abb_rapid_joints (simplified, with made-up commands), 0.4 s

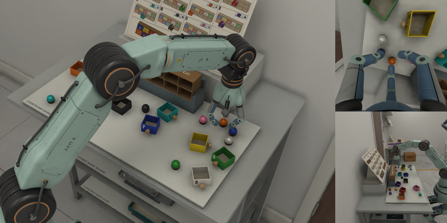R joints 23 24 69 6 75 -109, 535 -210 873, 0 0 -100, 9 100 0, 37, tips 0 -26 147, 22 13 147, -23 13 147. Torso joints 60. Base. Camera -250 -589 1732, 57 43 -70, 63 -78 3
MoveAbsJ [23.3,23.6,69.3,5.6,74.6,-108.9], v10, fine, tool0;
g_MoveTo 36.5;
Set_thumb [0.0,-26.3,147.1];
Set_index [22.5,13.2,146.9];
Set_middle [-22.8,13.5,146.9];
Set_torso [60.1];
Set_base [0.0,0.0,0.0];

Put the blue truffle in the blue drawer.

MoveAbsJ [24.8,28.8,62.8,5.8,75.7,-110.4], v100, fine, tool0;
g_MoveTo 36.9;
Set_thumb [0.0,-26.4,147.1];
Set_index [22.7,13.5,146.9];
Set_middle [-23.2,13.7,146.9];
Set_base [-0.2,0.0,0.0];
